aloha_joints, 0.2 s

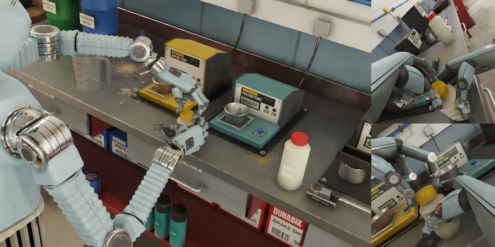R joints 8 26 1 109 40 -31 64, 597 -190 51, 39 87 -30, 91 -40 2, 56, tips 17 55 128, 25 126 127, 7 128 127, -11 130 123, -27 124 106. L joints 91 23 -72 64 97 -42 -15, 603 -198 105, 1 1 -100, -36 93 0, 36, tips 17 -63 127, 25 -117 128, 6 -115 128, -10 -64 58, -22 -62 51. Torso joints 374. Camera -483 -907 950, 69 45 -57, 58 -81 6
[1.588, 0.404, -1.253, 1.121, 1.701, -0.739, -0.259, 0.33, 0.017, -0.063, 0.127, 0.025, -0.117, 0.128, 0.006, -0.115, 0.128, -0.010, -0.064, 0.058, -0.022, -0.062, 0.051, 0.146, 0.448, 0.017, 1.906, 0.691, -0.542, 1.119, 0.52, 0.017, 0.055, 0.128, 0.025, 0.126, 0.127, 0.007, 0.128, 0.127, -0.011, 0.130, 0.123, -0.027, 0.124, 0.106, 0.374]

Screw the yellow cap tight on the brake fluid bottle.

[1.585, 0.402, -1.246, 1.115, 1.713, -0.747, -0.279, 0.32, 0.017, -0.062, 0.127, 0.025, -0.118, 0.128, 0.006, -0.115, 0.128, -0.010, -0.063, 0.058, -0.021, -0.062, 0.051, 0.149, 0.464, 0.011, 1.900, 0.715, -0.536, 1.115, 0.37, 0.016, 0.070, 0.127, 0.024, 0.113, 0.127, 0.007, 0.120, 0.126, -0.010, 0.126, 0.123, -0.027, 0.123, 0.107, 0.374]
